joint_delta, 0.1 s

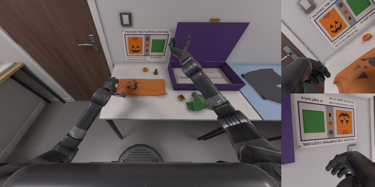R joints 43 35 -34 95 -10 -25 -82, 674 -248 1167, 79 -25 55, 56 66 -50, 63, tips 15 8 125, 21 86 126, 4 86 125, -12 87 122, -27 89 109. L joints 15 23 -25 118 -5 -65 35, 510 171 917, 42 0 -91, -91 1 -42, 63, tips 15 -8 124, 21 -86 125, 4 -86 125, -13 -87 122, -28 -89 109. Torso joints 337. Base. Head 0 52. Camera 74 -1 1421, 61 0 -80, 0 -100 0

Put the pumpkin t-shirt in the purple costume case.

R548514472499680433540501t500500500i500500500m500500500r500500500l500500500 L500500500500500500500501t500500500i500500500m500500500r500500500l500500500 B500500500 E501500
